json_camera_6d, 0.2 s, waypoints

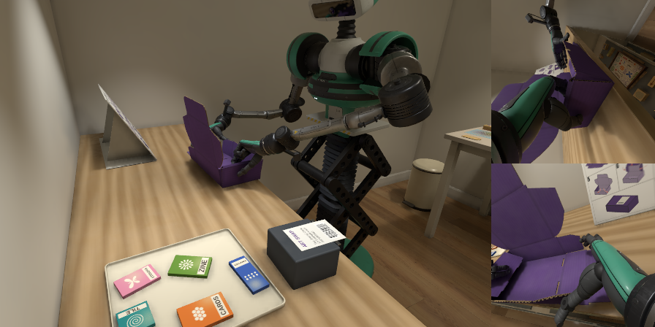R -134 -72 1255, 25 81 -54, -96 11 -26, 96, tips 15 -36 106, 21 130 107, 4 130 108, -13 131 104, -30 123 85. L -26 19 1029, -65 73 20, 34 52 -79, 40, tips 15 -21 124, 23 -80 125, 6 -71 125, -10 -42 58, -22 -41 52. Base. Camera 475, 1 -92 -39
{"right": {"position": [-0.134, -0.072, 1.255], "rotation": [0.151, -0.581, -0.800, -0.958, 0.115, -0.264], "gripper": 0.096, "thumb": [0.015, -0.036, 0.106], "index": [0.021, 0.130, 0.107], "middle": [0.004, 0.130, 0.108], "ring": [-0.013, 0.131, 0.104], "little": [-0.030, 0.123, 0.085]}, "left": {"position": [-0.026, 0.019, 1.029], "rotation": [0.679, 0.444, 0.585, 0.340, 0.516, -0.786], "gripper": 0.040, "thumb": [0.015, -0.021, 0.124], "index": [0.023, -0.080, 0.125], "middle": [0.006, -0.071, 0.125], "ring": [-0.010, -0.042, 0.058], "little": [-0.022, -0.041, 0.052]}, "base": [0.000, 0.000, 0.000]}

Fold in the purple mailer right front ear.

{"right": {"position": [-0.147, -0.069, 1.250], "rotation": [0.157, -0.582, -0.798, -0.954, 0.120, -0.275], "gripper": 0.096, "thumb": [0.015, -0.036, 0.107], "index": [0.021, 0.130, 0.107], "middle": [0.004, 0.130, 0.108], "ring": [-0.013, 0.131, 0.104], "little": [-0.031, 0.125, 0.083]}, "left": {"position": [-0.027, 0.020, 1.030], "rotation": [0.682, 0.440, 0.584, 0.341, 0.516, -0.786], "gripper": 0.037, "thumb": [0.016, -0.023, 0.124], "index": [0.023, -0.079, 0.125], "middle": [0.006, -0.071, 0.125], "ring": [-0.010, -0.041, 0.061], "little": [-0.021, -0.040, 0.055]}, "base": [0.000, 0.000, 0.000]}
